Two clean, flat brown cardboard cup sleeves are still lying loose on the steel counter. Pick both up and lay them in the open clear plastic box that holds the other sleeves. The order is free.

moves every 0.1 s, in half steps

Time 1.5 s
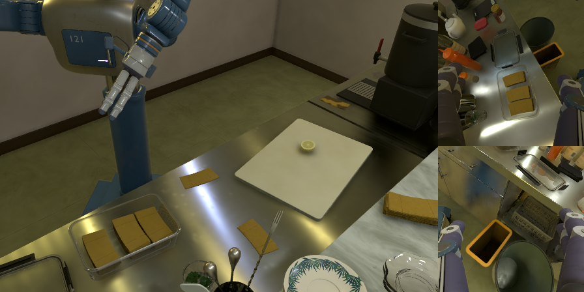C538 R315681429578551465480467408126t500425646i512574647m488574647e296594506 L443613429446570453472537588126t500575645i512426647m488426647e491537534

R498496506 L502498504
R487492505 L506492502
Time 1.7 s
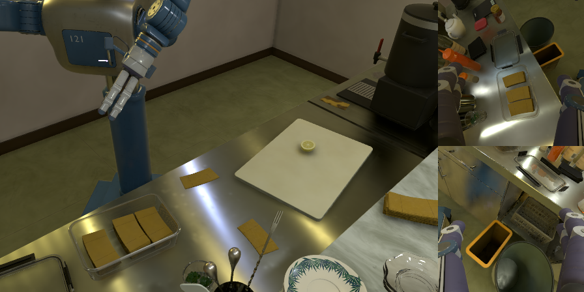C538 R314681429578552465480467408126t500425646i512574647m488574647e296594506 L443613429446570453472537588126t500575645i512426647m488426647e490537534

R493480507e519518477 L505478503e477490452
R498462506e520498475 L504462505e477472452
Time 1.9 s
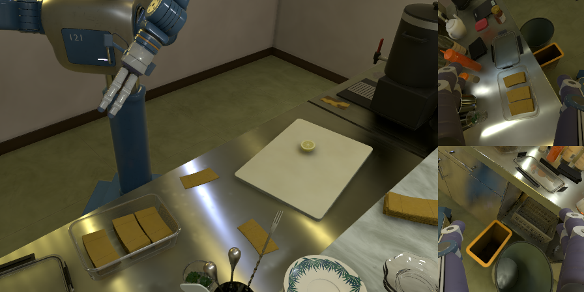C538 R313678428578552465480467408126t500425646i512574647m488574647e296592506 L443610429446570453472537588126t500575645i512426647m488426647e490536534

R498448506e520486475 L505450506500500500500e476462454
R499444509e519484477 L505446506e475462455
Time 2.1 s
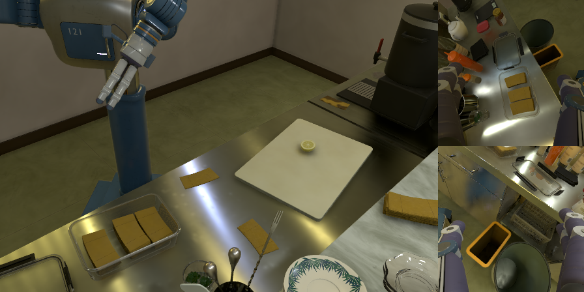C538 R313673429578552464480467408126t500425646i512574647m488574647e296587506 L444605429446571454472537589126t500575645i512426647m488426647e490531534

R497448508e519488477 L505446506e475462455
R497454505502502501500e521494473 L504450505500500500500e476464454
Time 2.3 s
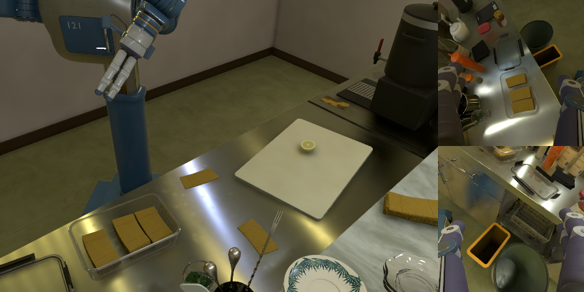C538 R313667429578552464480467408126t500425646i512574647m488574647e295582507 L444601429446571454472536589126t500575645i512426647m488426647e490526534

R497462505e522498469 L504456505e477466452
R498474506e523510467 L504468505e480470449
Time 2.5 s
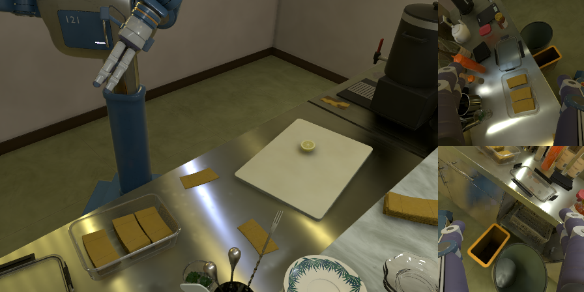C538 R313664429578552464480467408126t500425646i512574647m488574647e296577507 L443596429446571454472536589126t500575645i512426647m488426647e490522534

hold
hold
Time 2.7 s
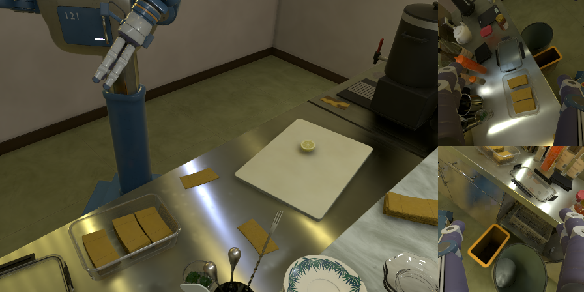C538 R313664429578552465480467408126t500425646i512574647m488574647e296576506 L443595429446570454472537589126t500575645i512426647m488426647e491519534

hold
hold
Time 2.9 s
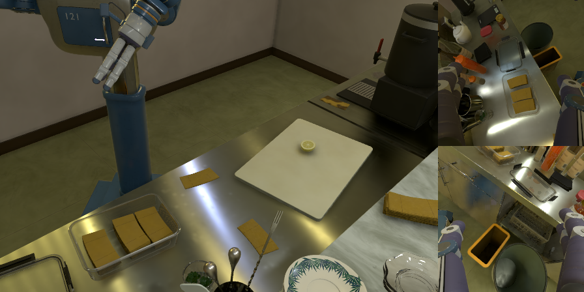C538 R313664429578552465480467408126t500425646i512574647m488574647e296576506 L443596429446570454472537589126t500575645i512426647m488426647e491520534

hold
L507500510500510497500t500490500i500511500m500511500
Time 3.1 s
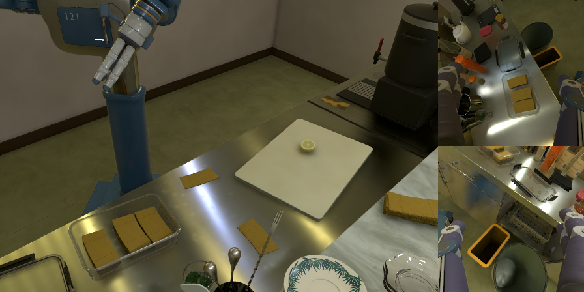C538 R313664429578552465480467408126t500425646i512574647m488574647e296576506 L443596429446571454473537589126t500575646i512426647m488426647e491520534

L511504512499522494500t500488500i500512500m500512500
L516510516499536492500t500489500i500511500m500511500
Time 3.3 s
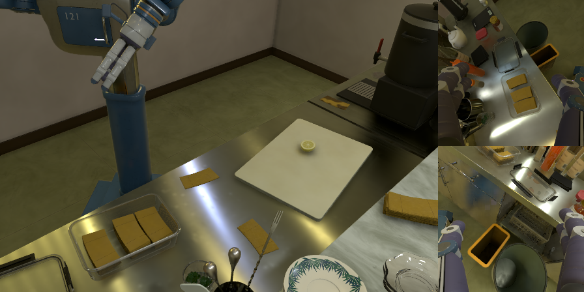C538 R313664429578552464480467408126t500425646i512574647m488574647e296576506 L444597430443572460483538591111t500565646i512437647m488437647e492521533

L522516518498546489500t500492499i500510499m500510499
L529522521498554489500t500493500i500511500m500511500
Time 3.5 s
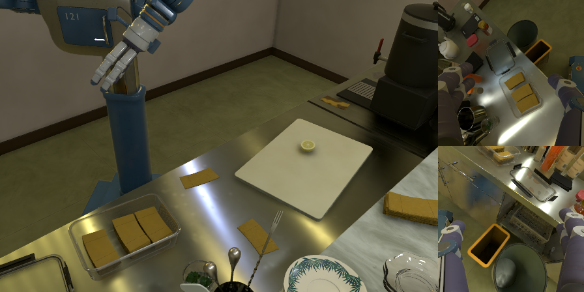C538 R313664429578552465480467408126t500425646i512574647m488574647e296576506 L446599432440574470502539592101t500561646i512442647m488442647e495523530

L533526526499558487500t500494500i500511500m500511500
L537534531499558487500t500494500i500512500m500512500
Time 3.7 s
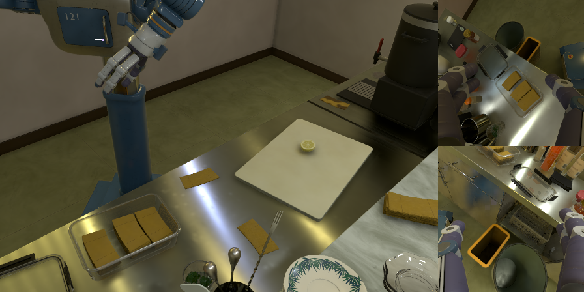C538 R314664429578552465480467408126t500425646i512574647m488574647e296576506 L449602435438576483524539589091t500557646i512449647m488449647e497525526

L539538532501558488500t500493500i500512500m500512500
L542544534502558487500t500492500i500511500m500511500
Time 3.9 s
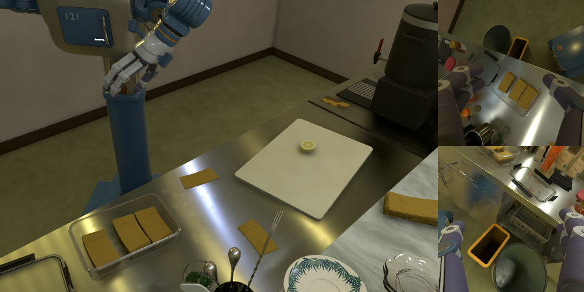C538 R313664429578552464480467408126t500425646i512574647m488574647e296576506 L454607438439579497545538581080t500553646i512456647m488456647e498528522

L543550536502558487500t500492500i500505500m500505500
L542552534504558488500t500491500i500504500m500504500
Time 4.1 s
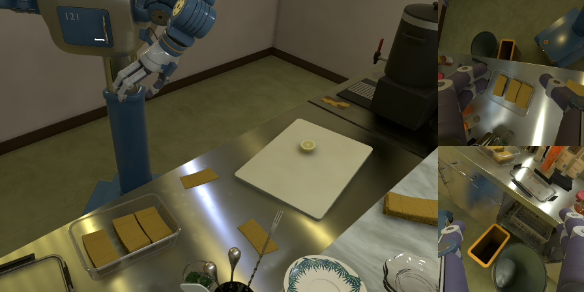C538 R313664429578552465480467408126t500425646i512574647m488574647e296576506 L458612442443581510562535570072t500548646i512459647m488459647e497530517

L541558536505560486500t500491500i500502500m500502500
L539562538506558485500t500499500i500504500m500504500
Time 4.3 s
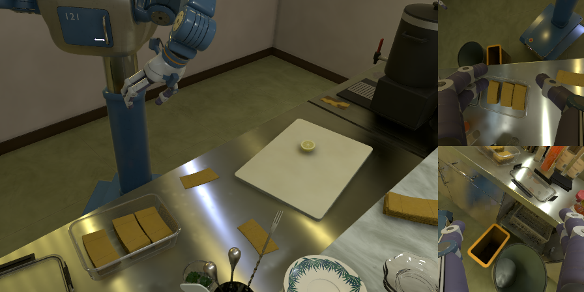C538 R314664429578552464480467408126t500425646i512574647m488574647e296576506 L462619445451584524578531554065t500543646i512461647m488461647e495533511

L538564537508556486500t500489499i500511499m500511499
L536566535510558485500t500496500i500503500m500503500
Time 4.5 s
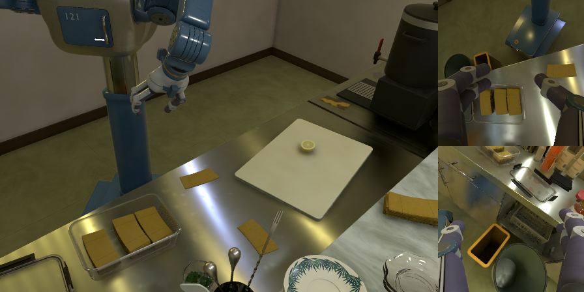C538 R313664429578552464480467408126t500425646i512574647m488574647e296576506 L466626449461585536589525537056t500539646i512466646m488466646e493535506

L536568535510558485500t500498500i500497500m500497500
L536570535510556485500
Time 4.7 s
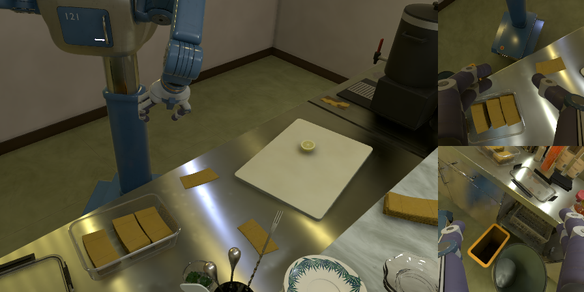C538 R313664429578552464480467408126t500425646i512574647m488574647e296576506 L470634453475585546597519517058t500539646i512464647m488464647e488539500

L535572534512554486500
L535574534514554488500
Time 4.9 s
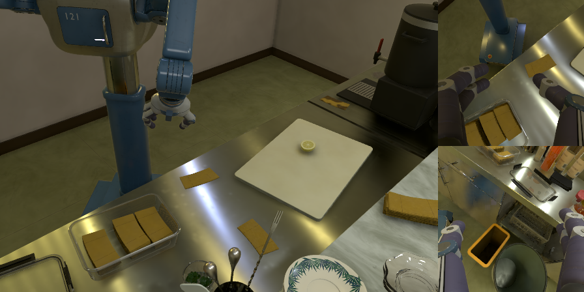C538 R313664429578552465480467408126t500425646i512574647m488574647e296576506 L474642456489583554599515498061t500540646i512461647m488461647e484542495

L535578534512556489500
L535580534512556489500
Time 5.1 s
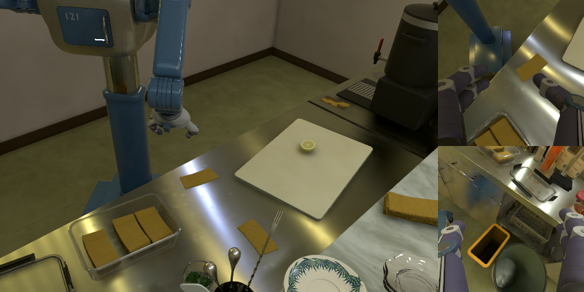C538 R313664429578552465480467408126t500425646i512574647m488574647e296576506 L477649458500581558598512483061t500540646i512461647m488461647e480546491

L536580533512556489500
L533582533513554492500
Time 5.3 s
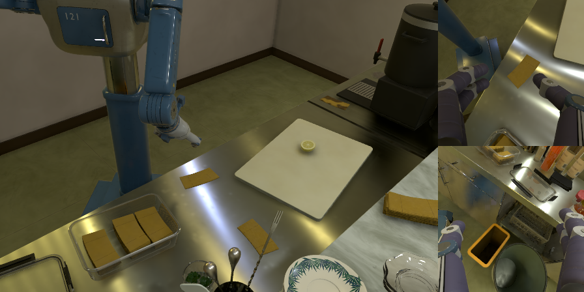C538 R313664429578552465480467408126t500425646i512574647m488574647e296576506 L482660462519577561591510459062t500540646i512461647m488461647e475551486

L532588535513554492500
L533590533509554494500
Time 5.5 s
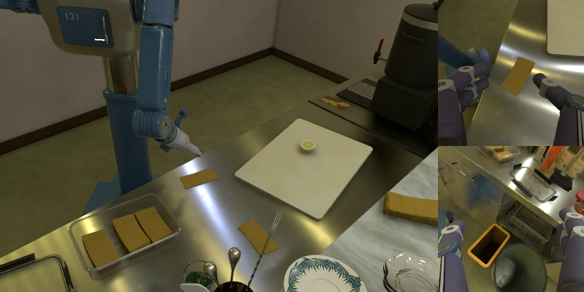C538 R313664429578552465480467408126t500425646i512574647m488574647e296576506 L486670466533573560581511442062t500540646i512461647m488461647e471557482

L531590532507552497500
L526590528504548501500
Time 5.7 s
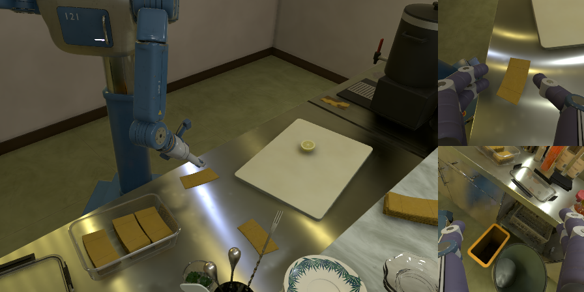C538 R313664429578552465480467408126t500425646i512574647m488574647e296576506 L489680468544571555569513428062t500540646i512461647m488461647e467563479

L522588528502544501500
L517574522496536502500
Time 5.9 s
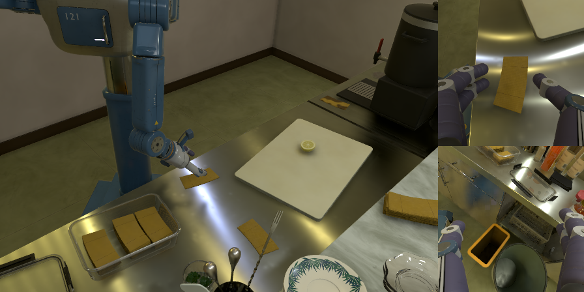C538 R313664429578552465480467408126t500425646i512574647m488574647e296576506 L491689471551571548556514419062t500540646i512461647m488461647e465570477

L510554514493526503500
L504528508
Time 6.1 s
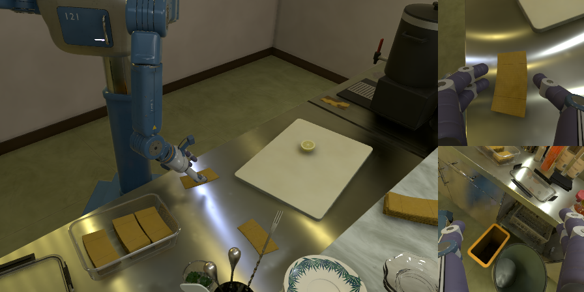C538 R313664429578552465480467408126t500425646i512574647m488574647e296576506 L492695471554573542550513414062t500540646i512461647m488461647e463573476

L501508506497504500500
hold
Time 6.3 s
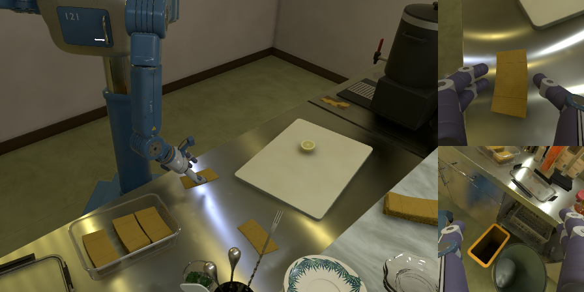C538 R313664429578552465480467408126t500425646i512574647m488574647e296576506 L492695471554573541549512414062t500540646i512461647m488461647e463574476

L502496504
hold
hold
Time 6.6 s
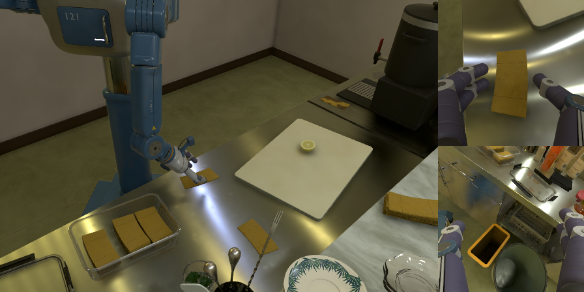C538 R313664429578552465480467408126t500425646i512574647m488574647e296576506 L492695471554573541549512414062t500540646i512461647m488461647e463574476

L504496505
L505496506
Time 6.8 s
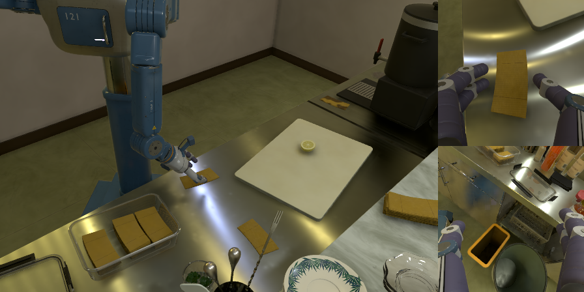C538 R313664429578552465480467408126t500425646i512574647m488574647e296576506 L492695472554573541549512414062t500540646i512461647m488461647e463573476

hold
hold
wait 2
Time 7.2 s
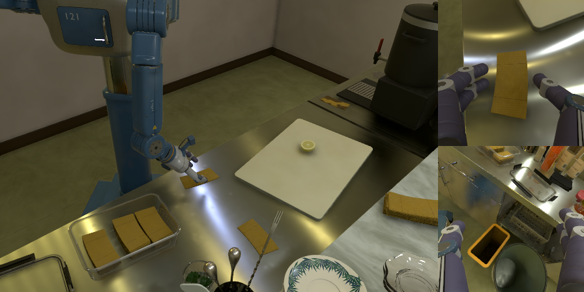C538 R313664429578552465480467408126t500425646i512574647m488574647e296576506 L492695472554573541549512414062t500540646i512461647m488461647e463573476

L504502505
L505504506
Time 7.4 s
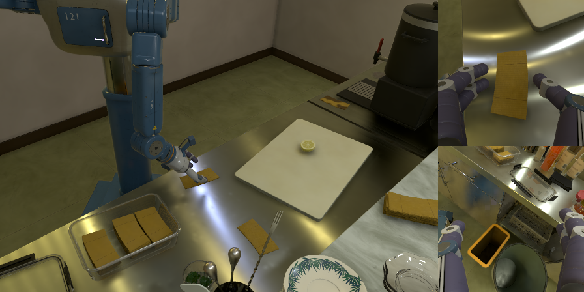C538 R313664429578552465480467408126t500425646i512574647m488574647e296576506 L492695472554573541549512414062t500540646i512461647m488461647e463574476

L507506507
L505506506
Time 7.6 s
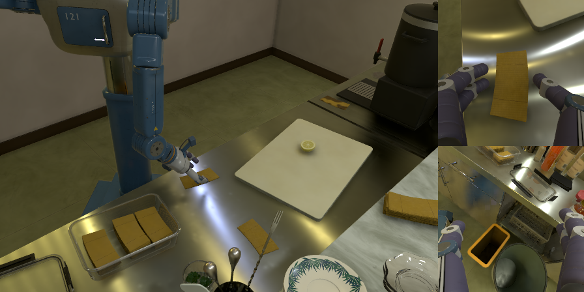C538 R313664429578552465480467408126t500425646i512574647m488574647e296576506 L493696472554573541549512414062t500540646i512461647m488461647e464574476

L505506506501502498500
L505508506
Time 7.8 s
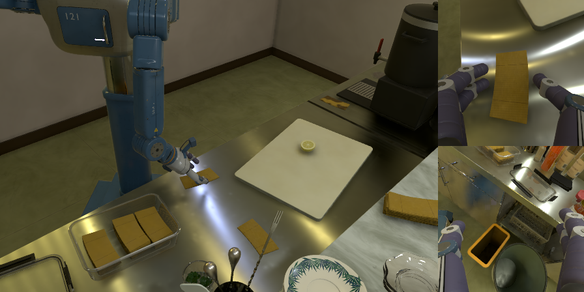C538 R313664429578552465480467408126t500425646i512574647m488574647e296576506 L493697472555573541549513414062t500540646i512461647m488461647e464575476

L504508505
L502508504
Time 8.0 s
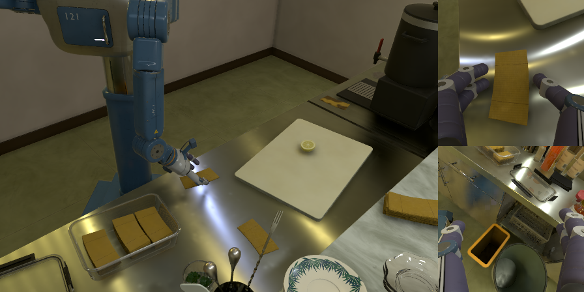C538 R313664429578552465480467408126t500425646i512574647m488574647e296576506 L493698472555573541549513413062t500540646i512461647m488461647e464576475

L502508504
L502510504
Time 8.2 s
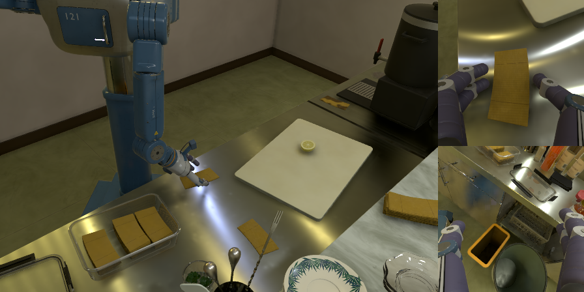C538 R313664429578552465480467408126t500425646i512574647m488574647e296576506 L493699472555573541549513414062t500540646i512461647m488461647e463577475

L502510504
L502508504
